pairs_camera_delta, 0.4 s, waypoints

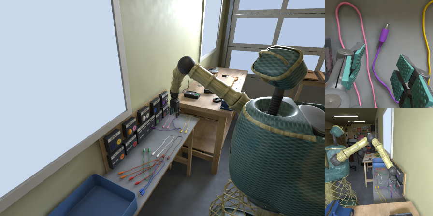R 121 54 1724, 6 87 49, 75 29 -60, 56. Base. Camera 942, -2 -88 -48

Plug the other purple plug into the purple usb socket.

position x=+0 y=+4 z=+2 rotation rx=+0.0 ry=+0.3 rz=+0.4 | base forward=+0 left=+0 turn_left=+0.0
